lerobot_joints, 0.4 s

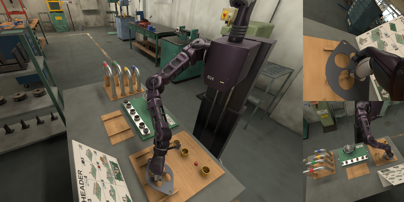R joints 62 15 -103 71 36 -35 53, 539 45 56, 0 0 -100, 83 55 0, 17, tips 13 25 104, 20 55 105, 6 54 105, -8 35 49, -18 34 45. Torso joints 762. Base. Camera 785 266 741, -53 -60 -60, -76 65 1
{"j1.pos": 62.4, "j2.pos": 14.9, "j3.pos": -102.5, "j4.pos": 71.0, "j5.pos": 36.5, "j6.pos": -35.5, "j7.pos": 52.5, "grip.pos": 21, "thumb_x.pos": 12.6, "thumb_y.pos": 24.6, "thumb_z.pos": 104.3, "index_x.pos": 20.0, "index_y.pos": 54.7, "index_z.pos": 105.4, "middle_x.pos": 5.6, "middle_y.pos": 53.5, "middle_z.pos": 104.8, "ring_x.pos": -8.0, "ring_y.pos": 35.1, "ring_z.pos": 49.2, "little_x.pos": -18.1, "little_y.pos": 33.9, "little_z.pos": 44.8, "t1.pos": 761.9, "forward.pos": 0.0, "left.pos": 0.0, "turn_left.pos": 0.0}

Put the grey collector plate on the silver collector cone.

{"j1.pos": 64.4, "j2.pos": 30.4, "j3.pos": -102.3, "j4.pos": 91.7, "j5.pos": 32.6, "j6.pos": -40.2, "j7.pos": 55.8, "grip.pos": 2, "thumb_x.pos": 12.7, "thumb_y.pos": 28.8, "thumb_z.pos": 103.3, "index_x.pos": 19.7, "index_y.pos": 52.0, "index_z.pos": 104.8, "middle_x.pos": 5.4, "middle_y.pos": 51.9, "middle_z.pos": 104.2, "ring_x.pos": -8.1, "ring_y.pos": 34.4, "ring_z.pos": 49.7, "little_x.pos": -18.0, "little_y.pos": 33.8, "little_z.pos": 44.6, "t1.pos": 762.4, "forward.pos": -0.1, "left.pos": 0.0, "turn_left.pos": 0.0}
